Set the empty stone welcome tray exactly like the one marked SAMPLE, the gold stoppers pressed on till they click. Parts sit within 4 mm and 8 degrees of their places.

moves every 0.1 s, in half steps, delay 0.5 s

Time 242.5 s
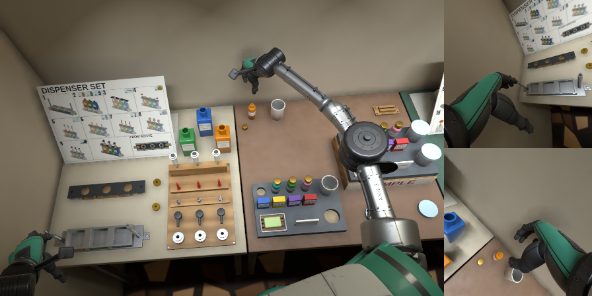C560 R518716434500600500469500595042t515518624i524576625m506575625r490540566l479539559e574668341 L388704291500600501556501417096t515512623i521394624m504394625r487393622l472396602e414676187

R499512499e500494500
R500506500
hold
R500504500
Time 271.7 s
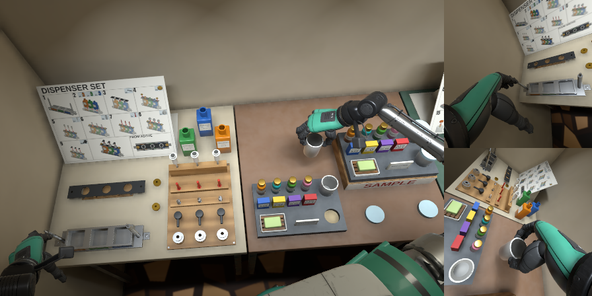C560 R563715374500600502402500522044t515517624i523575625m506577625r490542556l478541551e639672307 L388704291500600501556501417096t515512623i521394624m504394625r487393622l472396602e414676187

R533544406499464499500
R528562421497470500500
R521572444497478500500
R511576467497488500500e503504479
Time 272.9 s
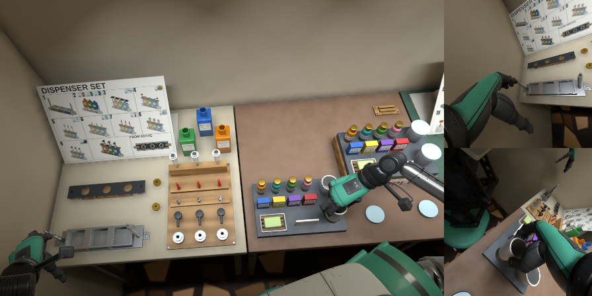C560 R577737331500600501405500469044t515517624i523575625m506577625r490542556l478541551e650677277 L388704291500600501556501417096t515512623i521394624m504394625r487393622l472396602e414676187

R500502500
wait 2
R503504500501498501500t499513498i500495500r500501499
R506508500503498503500
R506510500503500503500
R503510500
R500510500t501511498m500493498
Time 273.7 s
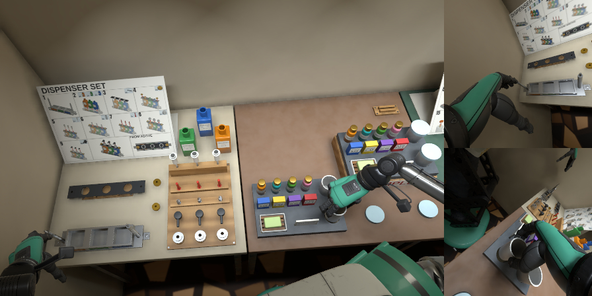C560 R577738331500600501405500469044t515517624i523575625m506577625r490542556l478541551e650677277 L388704291500600501556501417096t515512623i521394624m504394625r487393622l472396602e414676188

R500512500t501510499
R500514500i499496499
R500514500
R500512500m500494499
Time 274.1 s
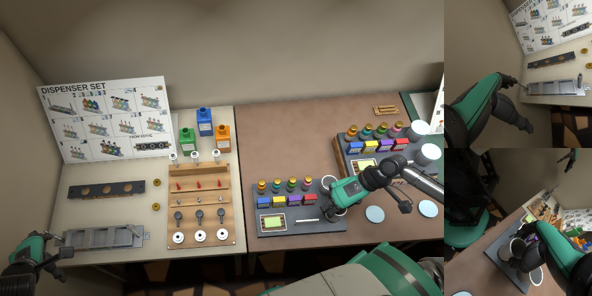C560 R578739331498600503405500468044t514518624i524575625m506578625r490543556l478541551e650677276 L388704291500600501556501417096t515512623i521394624m504394625r487393622l472396602e414676188

R500512500
R500514500t501513498
R500514500
R500512500
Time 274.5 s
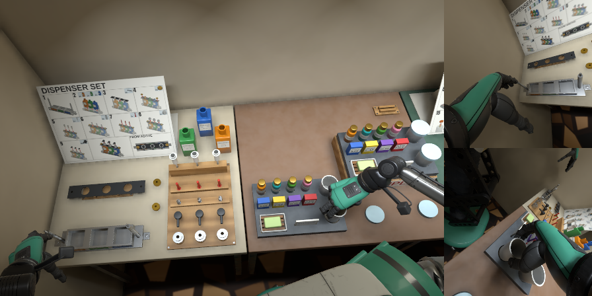C560 R578742331499600503405500469044t515517624i524575625m506577625r490543556l478541551e650677276 L388704291500600501556501417096t515512623i521394624m504394625r487393622l472396602e414676188

hold
hold
hold
R500506500t500507499i500497500m500496499
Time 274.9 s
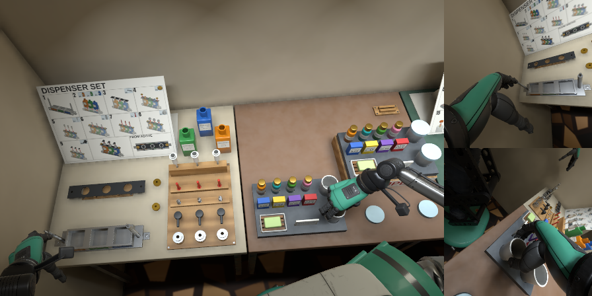C560 R578744331499600503405500468044t515517624i524575625m507577625r490543556l478541551e650677277 L388704291500600501556501417096t515512623i521394624m504394625r487393622l472396602e414676188

Rt500501500i500499500m500499500
Rt500499500i500501500m500501500
Rt500499500i500502500m500502500
Rt500498500i500503500m500502500
Rt500497500i500503500m500503500
Rt500492500i500508500m500507500r500499502l500499502
Rt500488500i500512500m500511500r500498506l501498505
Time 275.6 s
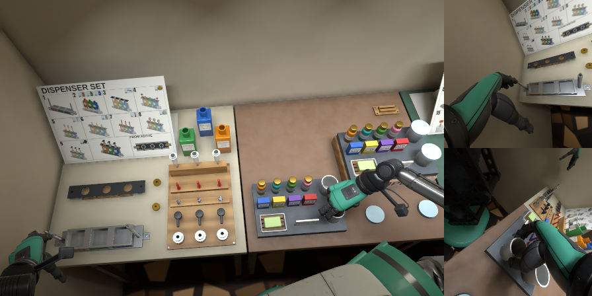C560 R578745331499600503405500469045t515517624i524576625m507578625r490543556l478541551e650677277 L388704291500600501556501417096t515512623i521394624m504394625r487393622l472396602e414676188

Rr500499504l500499504
Rm500505500r500498504
Rr500499505l500500502
hold
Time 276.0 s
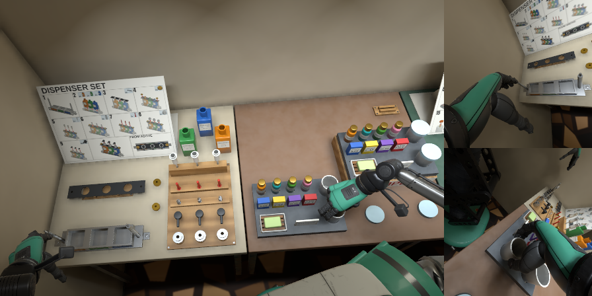C560 R578745331499600503405500469051t515514624i524579625m507581625r490543556l478541551e650677277 L388704291500600501556501417096t515512623i521394624m504394625r487393622l472396602e414676188

Rr500501503
Rr500500502l500500502
R500496500r500500501
R503488500
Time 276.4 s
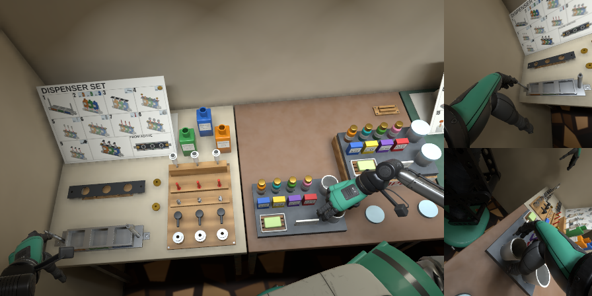C560 R578745331499600503405500468072t515503624i524590625m507591625r490540561l478540555e650677277 L388704291500600501556501417096t515512623i521394624m504394625r487393622l472396602e414676188

R510474501l501500501
R523460502e503508473
R545456503
R575462506l500499501
R598480507499500499500
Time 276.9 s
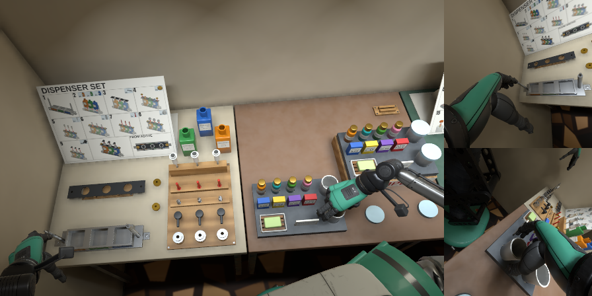C560 R578745331499600503405500468073t515503624i524590625m507591626r490540566l478540558e650677277 L388704291500600501556501417096t515512623i521394624m504394625r487393622l472396602e414676188

R608502508
R602530509497500497500e499504480
R588554507
R565570505499500499500
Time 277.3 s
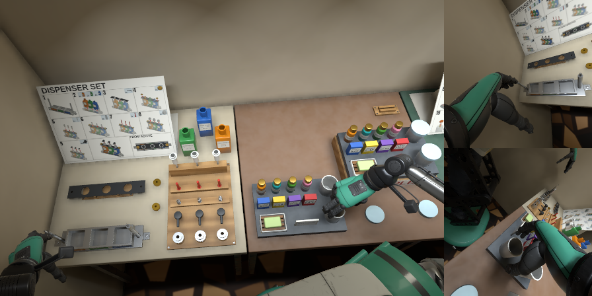C560 R582737332498600503405499469073t515503624i524591625m507591626r490540566l479540559e650678272 L388704291500600501556501417096t515512623i521394624m504394625r487393622l472396602e414676187

R541576502
R520568502
R507548501
R503530500
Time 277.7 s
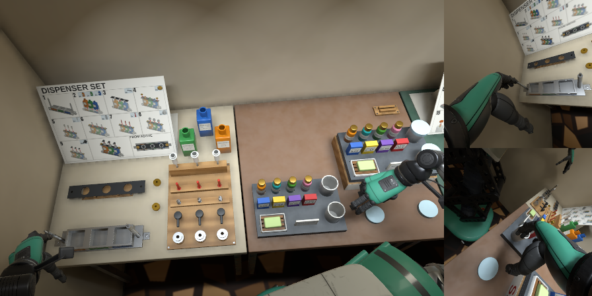C560 R603737333499600503405499469073t515503624i524591625m507591626r490540566l478539560e650678265 L388704291500600501556501417096t515512623i521394624m504394625r487393622l472396602e414676187

R500516500500500500500
R500510500
hold
hold
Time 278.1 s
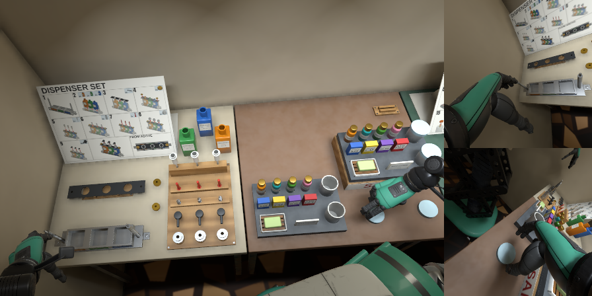C560 R612750333499600502405499469073t515503624i524591625m507591626r490540566l478539560e650679266 L388704291500600501556501417096t515512623i521394624m504394625r487393622l472396602e414676187

hold
hold
hold
R500504500t500501500i500499500
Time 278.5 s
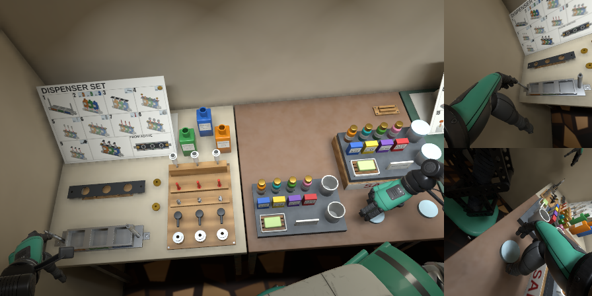C560 R613754333499600502405500469073t515503624i524591625m507591626r490540566l478539560e650680268 L388704291500600501556501417096t515512623i521394624m504394625r487393622l472396602e414676187

R500510500t501506500i500497500m500498499l501500499
R500514500t500502500i500498500m500498500l501500500
R500514500499500499500t500503500i500498500
R499514499m500498500
R499514499
R500516500
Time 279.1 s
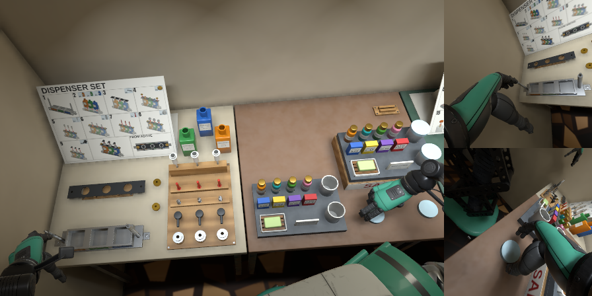C560 R613755333499600502405500469072t515503624i524590625m507591625r490540566l478539560e650680268 L388704291500600501556501417096t515512623i521394624m504394625r487393622l472396602e414676187

R500514500e499510501
R500514500
R500514500
R500514500
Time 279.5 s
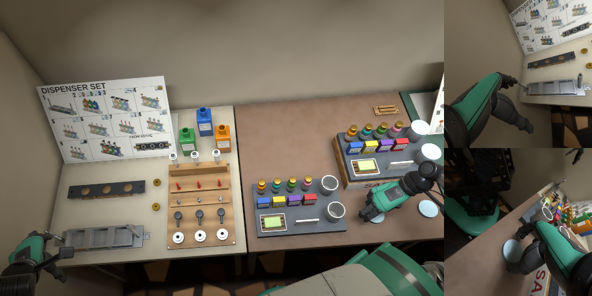C560 R613757333500600501405500469067t515506624i524588625m507588625r490540566l479539559e650680269 L388704291500600501556501417096t515512623i521394624m504394625r487393622l472396602e414676187

R500514500
R500514500
R500502500t500499500
hold
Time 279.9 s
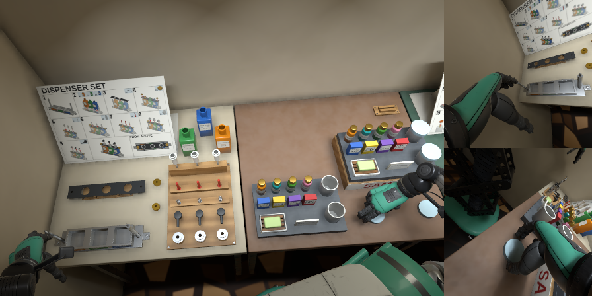C560 R613760333500600501405500469066t515507624i524588625m507588625r490540566l479539559e650681269 L388704291500600501556501417096t515512623i521394624m504394625r487393622l472396602e414676187

Rm500500501
hold
hold
hold
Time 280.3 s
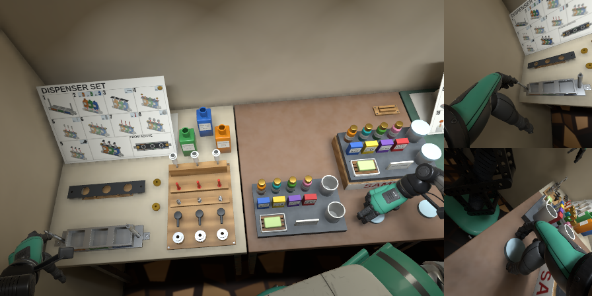C560 R612761333500600501405500469066t515506624i524587625m507587625r490540566l479539559e650681270 L387704291500600501556501417096t515512623i521394624m504394625r487393622l472396602e414676187

R501502501t500504500i500496500m500497500
Rt500506500i500494500m500495500
hold
Rt500505500i500495500m500495500
Rt500504500i500496500m500495500
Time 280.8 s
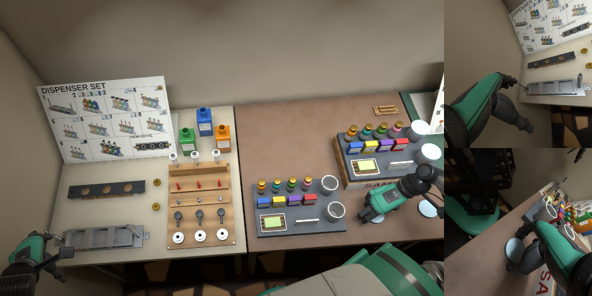C560 R612761333500600501405500469066t515506624i524588625m507587625r490540566l479539559e650681270 L388704291500600501556501417096t515512623i521394624m504394625r487393622l472396602e414676187

R499500501t500504500i500498500m500498499
R499492501t500509500i500497500m500497499r500501498l500501498
R499480501t501514499i499495500m500495499r500500497l500500497
R496460499499500501500
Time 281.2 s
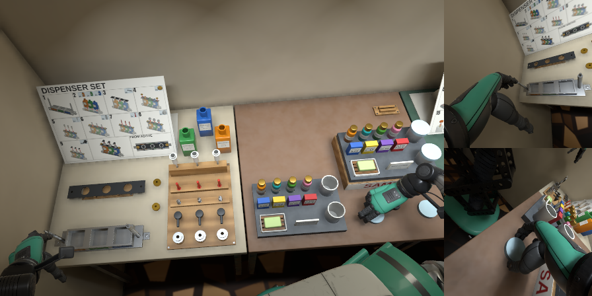C560 R613761333500600501405500469056t515511624i524582625m507583625r490540566l479539559e650681270 L388704291500600501556501417096t515512623i521394624m504394625r487393622l472396602e414676187

R489442498t501513498i499492499m500492499r500500497l501500497
R472424499497500506500r500500497
R452416500498500509500l501501498
R432420498495500512500r500500497l500500498e500502500
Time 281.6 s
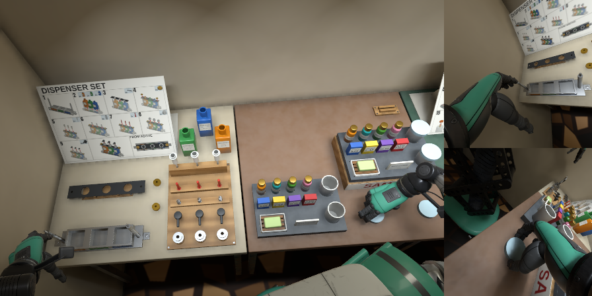C560 R612759333500600501405500469053t515513624i524580625m507581625r490540565l479539558e650681270 L388704291500600501556501417096t515512623i521394624m504394625r487393622l472396602e414676187

R418434496495500514500e498510511
R408452498492500517500i500494500r500501497l500500498
R405468498494500519500
R418488499494500516500
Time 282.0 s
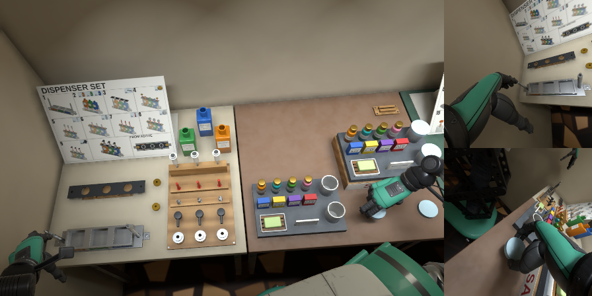C560 R608746333497600500405497469051t515514624i524579625m507581625r490540561l479539555e650679267 L388704291500600501556501417096t515512623i521394624m504394625r487393622l472396602e414676187

R436506496496500513500r499501499l500501499
R462518498
R483522498
R497518500500500503500t500512499i499494499m500494499r500501499l500501499
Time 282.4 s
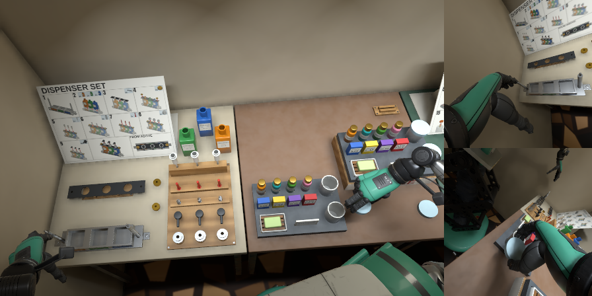C560 R591733333487599496406487469051t515513624i524579625m507581625r490540558l479540553e650680269 L388704291500600501556501417096t515512623i521394624m504394625r487393622l472396602e414676187

R500512500
Rr500501499
R500504500r500501499
Rt501513499
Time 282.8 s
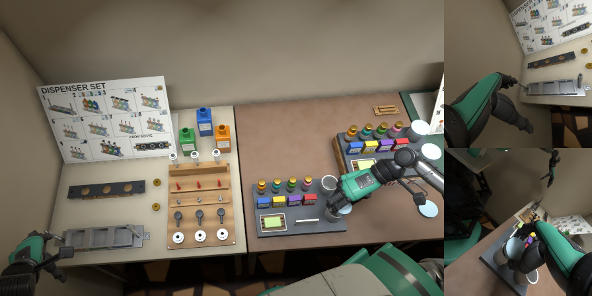C560 R580734332480598494407480469051t515514624i524579626m507581625r490541557l478541552e650680274 L388704291500600501556501417096t515512623i521394624m504394625r487393622l472396602e414676187

R500504500
hold
hold
hold
R500504500
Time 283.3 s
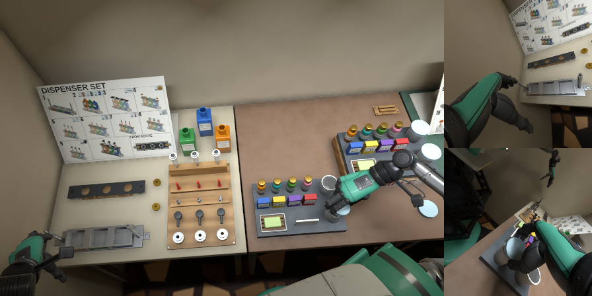C560 R579736332479598494407479469051t515513624i524579625m507581625r490543556l478541551e650680275 L388704291500600501556501417096t515512623i521394624m504394625r487393622l472396602e414676187

R501508499
R501514499
R501514499500500497500
R500514500
R500512500
R500510500
R496506499
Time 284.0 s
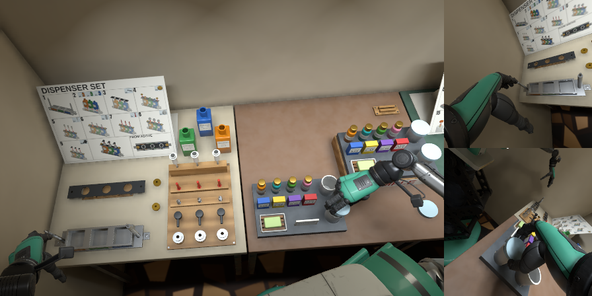C560 R579737332479598494407479469051t515513624i524579625m507581625r490543556l478541551e650680275 L388704291500600501556501417096t515512623i521394624m504394625r487393622l472396602e414676187

R491504498
R490502496
R493504496504500493500
R494506497506500484500e501500499
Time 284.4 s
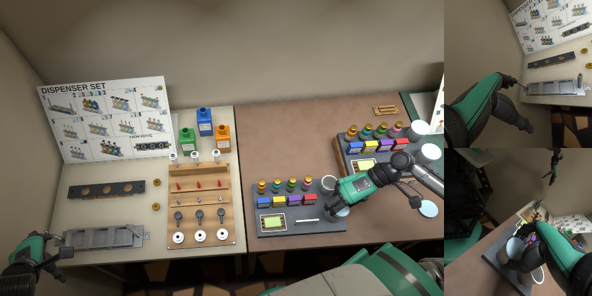C560 R580739332481598494407480469051t515513624i524579625m507581625r490543556l478541551e650680275 L388704291500600501556501417096t515512623i521394624m504394625r487393622l472396602e414676187

R494508497507502480500
R493506499507502480500
R496508499506500481500
R497508500505500486500t502513498
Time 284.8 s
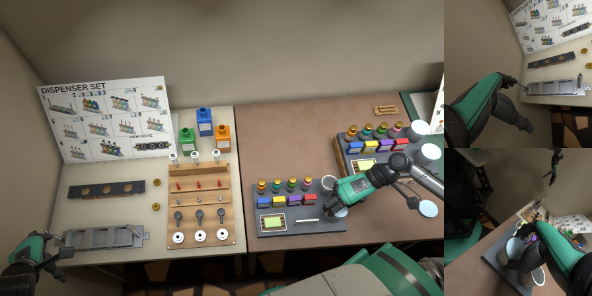C560 R578740332481598494407480469051t515513624i524579625m507581625r490543556l478541551e650680276 L388704291500600501556501417096t515512623i521394624m504394625r487393622l472396602e414676187

R500510500502500491500
R503512500
hold
R503508500
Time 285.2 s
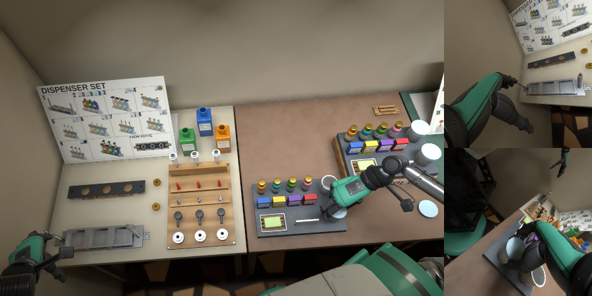C560 R578741331493600499405493469051t515513624i524579625m507581625r490543556l478541551e650679276 L388704291500600501556501417096t515512623i521394624m504394625r487393622l472396602e414676187

hold
hold
R500502500
hold
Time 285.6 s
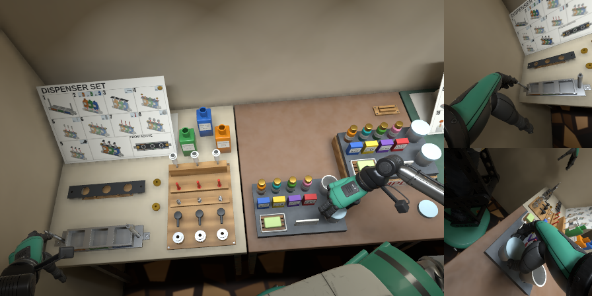C560 R578742331500600501405500469051t516514624i524579625m507581625r490543556l478541551e650678278 L388704291500600501556501417096t515512623i521394624m504394625r487393622l472396602e414676187

hold
hold
hold
hold
Rt500507500i499496500m500496500
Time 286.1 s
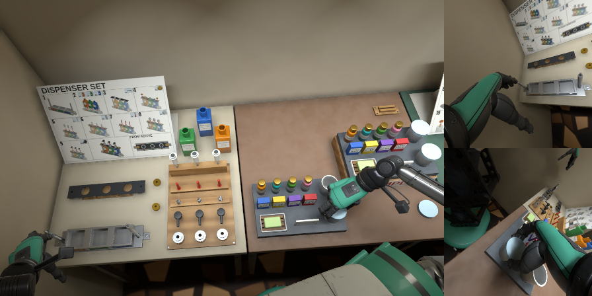C560 R578742331500600501405500469051t516514624i524579625m507581625r490543556l478541551e650678278 L388704291500600501556501417096t515512623i521394624m504394625r487393622l472396602e414676187

Rt500501500i500499500m500499500
Rt500499500i500501500m500501500
Rt500499500i500502500m500502500
Rt500498500i500502500m500502500
Rt500498500i500503500m500503500
Rt500493500i500508500m500507500r500499502l500499501
Rt500492500i500509500m500508500r500498506l501498505
Rr500499505l500499504
Rm500502500r500499503l500499503
Rr500500502l500500502
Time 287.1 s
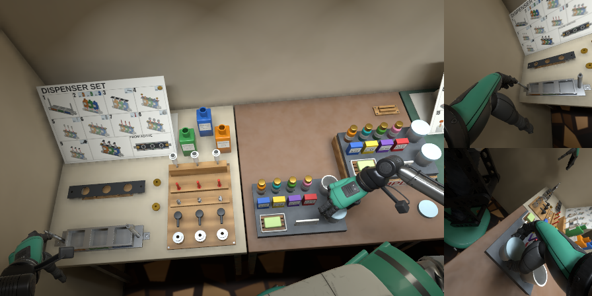C560 R578742331500600501405500469056t516511624i524582625m507583625r490543556l478541551e650677278 L388704291500600501556501417096t515512623i521394624m504394625r487393622l472396602e414676187

Rr500500502
Rr500500502l501500502
Rr500500502
R501498501r500500502l500500502
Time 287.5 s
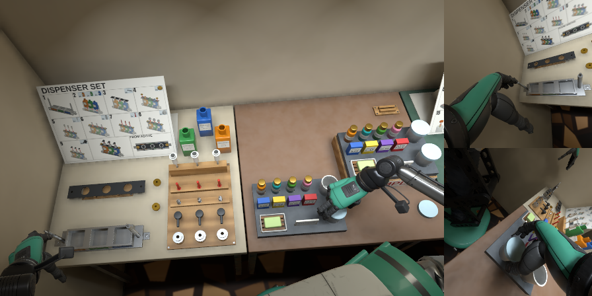C560 R578742331500600501405500469073t516503624i524591625m507591625r490541561l478540555e650677278 L388704291500600501556501417096t515512623i521394624m504394625r487393622l472396602e414676187

R501490501r500500502l500500502
R507476501500502500500
R521464500500508500500r500499501
R544458502500518500500r500499501
R570464506500526500500
R588476509500534500500
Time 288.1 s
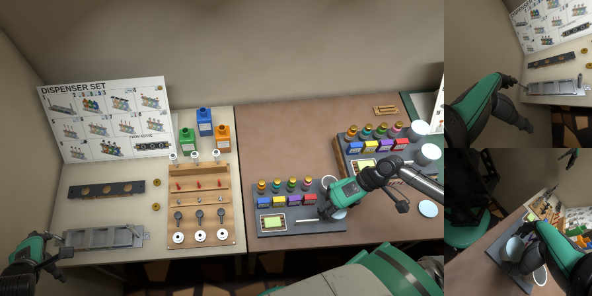C560 R578742332500600501405500469073t516503624i524591625m507591625r490541564l478539558e650677278 L388704291500600501556501417096t515512623i521394624m504394625r487393622l472396602e414676187

R597486509500538500500e496504427
R600496509499538499500e494508435
R600502509499538499500
R598508510499538499500
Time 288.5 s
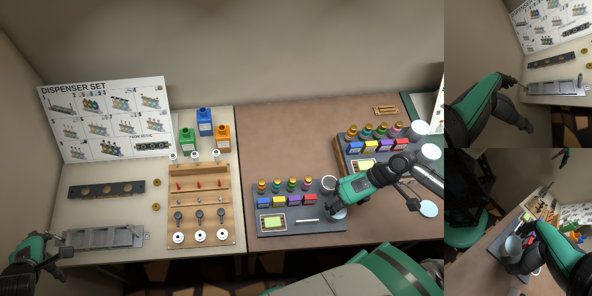C560 R584734332500600501403500477073t516503624i524591625m507591625r490540566l478539559e650677272 L388704291500600501556501417096t515512623i521394624m504394625r487393622l472396602e414676187

R598512510501538499500
R598518510501538499500
R600522509500538500500
R600526509500540500500
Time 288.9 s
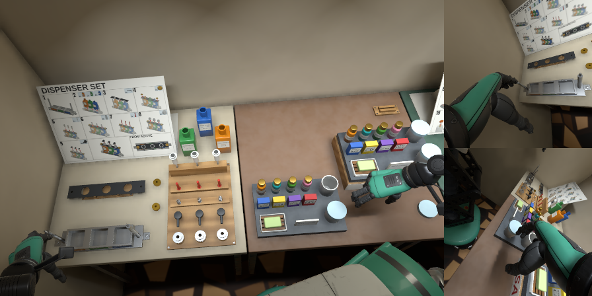C560 R603731334499600501400499502073t516502624i524591625m507591625r490540566l478539559e650678258 L388704291500600501556501417096t515512623i521394624m504394625r487393622l472396602e414676187

R600532509500540500500e495512488
R597538509501538499500e495516490
R595548510501536499500e497520500
R584556508500532497500e500508506
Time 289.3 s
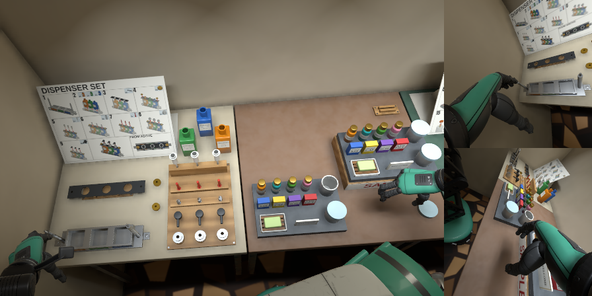C560 R624734335500600501404499529073t516502624i524591625m507591625r490540566l478539559e648678249 L388704291500600501556501417096t515512623i521394624m504394625r487393622l472396602e414676187

R564560506500524500500e503494511
R537554504501516499500e508476515
R517544502e506482514
R504526501e503486505
